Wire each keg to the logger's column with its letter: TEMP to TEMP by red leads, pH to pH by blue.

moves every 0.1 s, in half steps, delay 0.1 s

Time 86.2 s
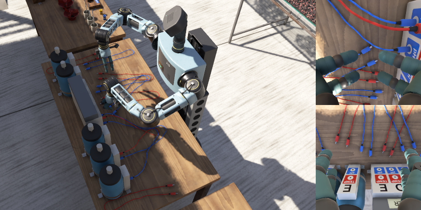C553 R439843591500600500545500411112t519434631i519566631m481566631r481434631e465807660 L455876530500600500402500479026t519521609i519479609m481479609r481522609e512824478

L503508520502636501500
L503508520500636500500
L503510520500636500500
L503510520500636500500
L503510520500636500500
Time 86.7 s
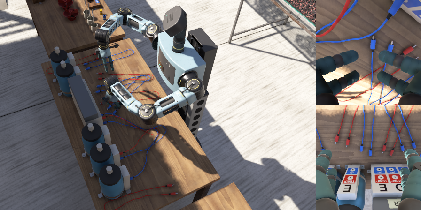C553 R439843591500600500545500411112t519434631i519566631m481566631r481434631e465807660 L455878535501600500426501567026t519521609i519479609m481479609r481522609e509821481

L503510520502636501500
L503510520502636501500
L504510519502636501500
L504512519500636500500
L503512520499636502500
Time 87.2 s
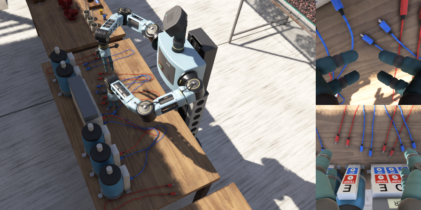C553 R439843591500600500545500411112t519434631i519566631m481566631r481434631e465807660 L455881538501600500502500600026t519521609i519479609m481479609r481522609e508819483

L503514520502636501500e494500517
L504516519502636501500e494502515
L504520517502636501500
L503522514500636500500
L503526510500636500500
